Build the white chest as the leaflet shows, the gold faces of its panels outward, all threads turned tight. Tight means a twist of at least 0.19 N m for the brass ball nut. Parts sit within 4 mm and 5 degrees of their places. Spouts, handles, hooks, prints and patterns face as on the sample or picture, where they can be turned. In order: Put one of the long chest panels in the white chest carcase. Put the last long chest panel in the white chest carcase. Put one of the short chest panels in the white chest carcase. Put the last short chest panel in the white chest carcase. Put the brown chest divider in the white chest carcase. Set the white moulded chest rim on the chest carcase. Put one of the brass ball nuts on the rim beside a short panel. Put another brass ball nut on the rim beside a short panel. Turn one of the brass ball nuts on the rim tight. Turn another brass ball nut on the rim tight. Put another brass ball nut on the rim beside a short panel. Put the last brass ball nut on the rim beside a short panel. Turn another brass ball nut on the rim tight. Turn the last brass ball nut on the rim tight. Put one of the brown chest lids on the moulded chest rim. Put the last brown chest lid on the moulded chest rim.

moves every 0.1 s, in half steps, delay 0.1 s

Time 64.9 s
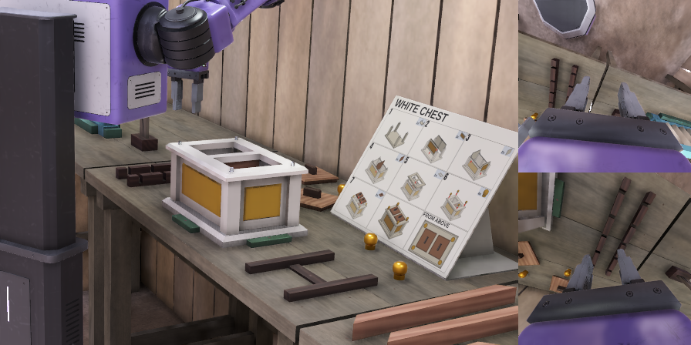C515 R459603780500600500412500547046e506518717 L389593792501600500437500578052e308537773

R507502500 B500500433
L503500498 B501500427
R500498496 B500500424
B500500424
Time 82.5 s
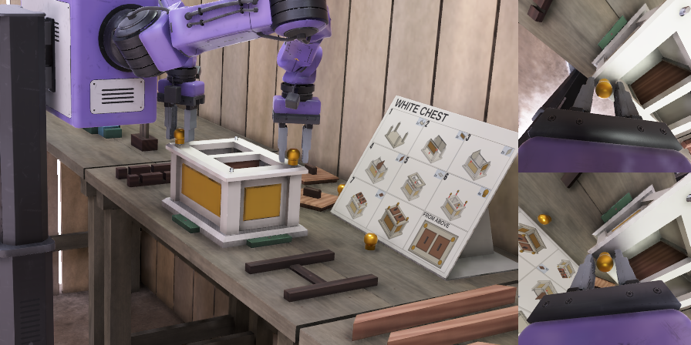C515 R522608685500600500401500485037e516524607 L459608722500600500594499465037e429527796

R500500500500348500500 L500500500501344502500e503450477
R500498500500348500500 L500500500500344500500
R500500500500348500500e503528489 L498500501500344500500e499448475
R500500500500346500500 L498498501500344500500
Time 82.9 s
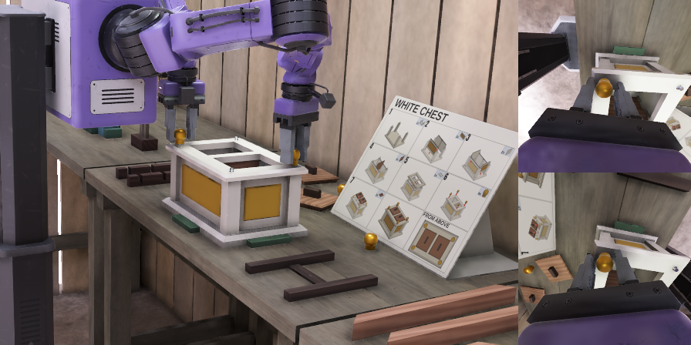C515 R522608685500600500446500416037e517528606 L460608722500600500587500549037e430518792

R500500500500346500500 L500498500500344500500e497446469
R500500500500346500500 L500498500500344500500
R500500500500346500500 L500500500500344500500e497444460
R498500501500346500500 L500500500500344500500
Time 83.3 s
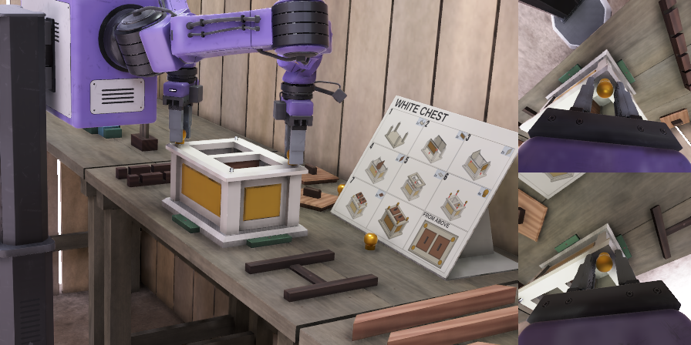C515 R522608685500600499528500404037e517532605 L459608722500600500519500598037e430509787

R498498501500346500500e499526491 L500500500500344500500e493442450
R498498501501346502500 L500500500500344500500
R500498500501360502500e499530491 L500500500500344500500e489442441
R502500499500382500500 L500498500500344500500
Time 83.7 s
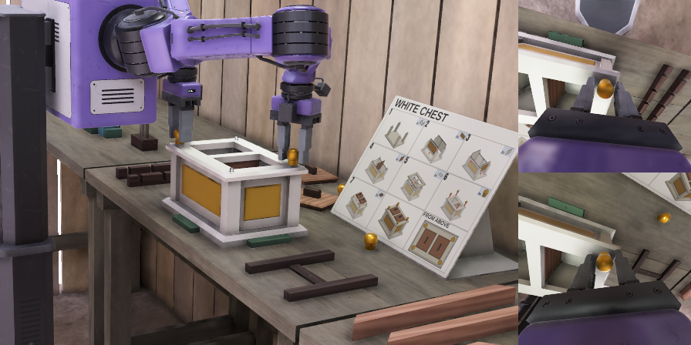C515 R522608686500600499591500458037e517535604 L459608722500600500437500578037e429499779

R500500500500416500500 L500498500500358500500e483426400
R500500500500452500500 L500500500500382500500e479426382
R497500499500478500480 L501500502499416498480e480442395
R499500498 L501500502499452498500
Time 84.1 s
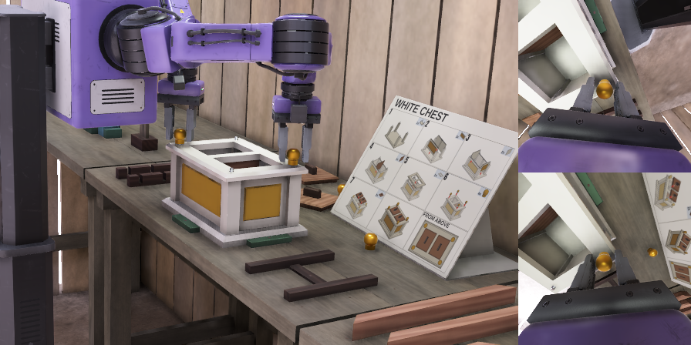C515 R522608686500600499599500512037e517538603 L459608722499600500400499508037e427488764

hold
hold
R501500502500520500500 L501498502500518500500
R501500502500550500500 L501498502502552499500
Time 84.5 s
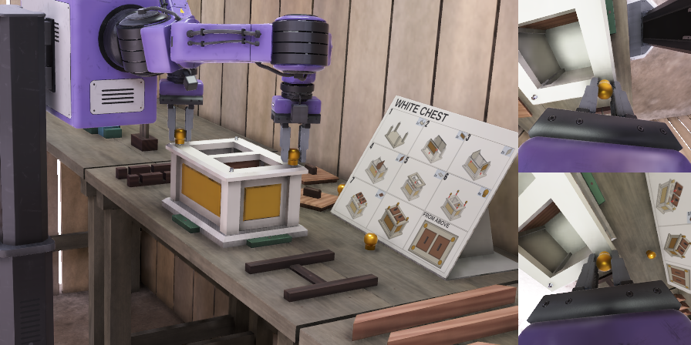C515 R522608685500600500599500515027e517538603 L459608722500600500401500487026e425484756

R501500502500588500500e500494500 L501498502500590500500e508524551
R501500502502620499500 L501498502500622500500e512536573
R501500502502640499500 L500498500500642500500
R501500502502650499500 L500498500499652498500e513554586
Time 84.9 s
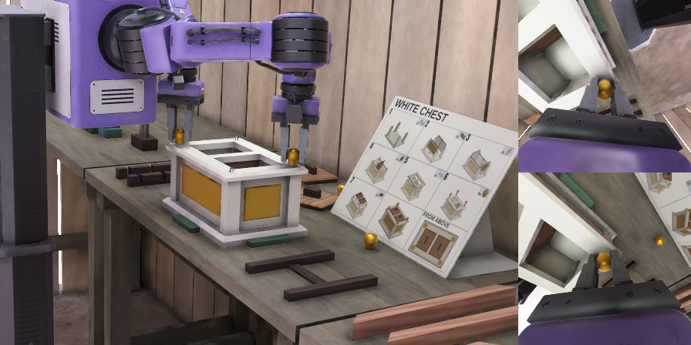C515 R522608685500600500597500477027e517537603 L459608722500600500403500526026e426487762

R500500500500652500500 L500498500499654498500
R500500500500654500500e500482504 L502498499499654498500e510564578
R500500500500654500500 L502498499500654500500
R502500499499654498500 L502498499500654500500e507568569
